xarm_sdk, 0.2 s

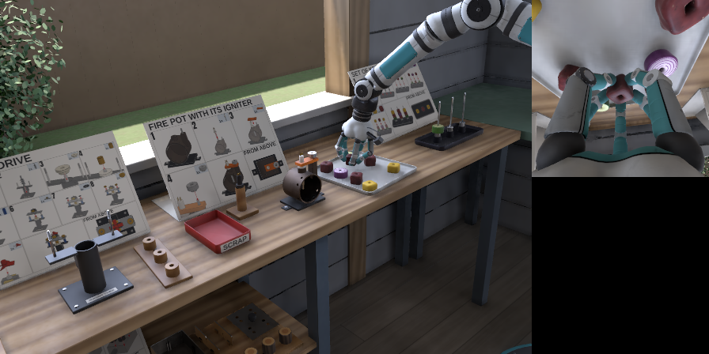R 772 -64 46, 24 -2 -97, 95 22 23, 32, tips 0 -24 146, 23 -8 147, 14 20 146, -13 19 146, -22 -7 147. Base. Camera 47 1325 665, 57 -72 -40, -80 -59 -7
arm.set_servo_cartesian([771.9, -64.1, 46.0, 166.6, 4.4, 102.1])
arm.set_gripper_position(171)
arm.move_thumb(0.0, -24.2, 146.3)
arm.move_index(23.0, -7.5, 146.8)
arm.move_middle(13.8, 19.7, 145.6)
arm.move_ring(-13.3, 19.2, 146.3)
arm.move_little(-21.7, -7.2, 146.5)
base.move(0.0, 0.0, 0.0)

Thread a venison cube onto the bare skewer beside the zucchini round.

arm.set_servo_cartesian([766.4, -76.1, 89.7, 166.7, 4.2, 101.8])
arm.set_gripper_position(92)
arm.move_thumb(0.0, -13.7, 141.2)
arm.move_index(7.0, -2.8, 138.7)
arm.move_middle(6.4, 7.9, 139.1)
arm.move_ring(-4.7, 6.1, 139.2)
arm.move_little(-7.4, -2.2, 138.9)
base.move(0.1, 0.0, 0.0)
